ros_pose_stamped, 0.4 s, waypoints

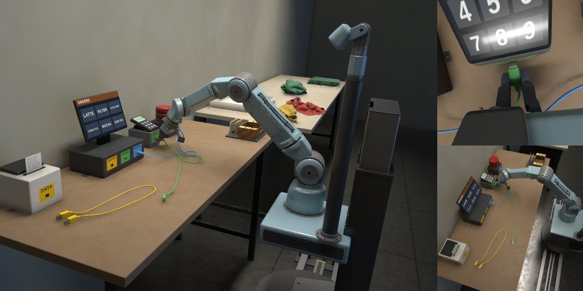R 748 -32 46, 55 0 -83, -1 -100 -1, 16. Base. Camera -114 1459 583, 34 -89 -31, -93 -37 6
pose: {position: {x: 0.7484, y: -0.0323, z: 0.0457}, orientation: {x: -0.958, y: 0.004, z: -0.287, w: 0.003}}
gripper: {position: 0.0157}
base: {forward: 0.0000, left: 0.0000, turn_left: 0.000}

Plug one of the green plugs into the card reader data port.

pose: {position: {x: 0.7588, y: -0.0329, z: 0.0452}, orientation: {x: -0.958, y: 0.004, z: -0.288, w: 0.003}}
gripper: {position: 0.0089}
base: {forward: 0.0000, left: 0.0001, turn_left: 0.000}
